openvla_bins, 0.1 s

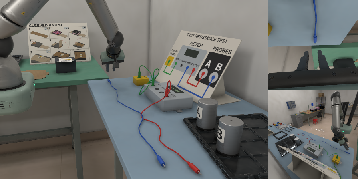R -123 -108 1316, -17 53 83, -95 14 -28, 24. Camera 1192, 0 -95 -32

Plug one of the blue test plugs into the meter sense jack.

125 133 134 132 129 134 55
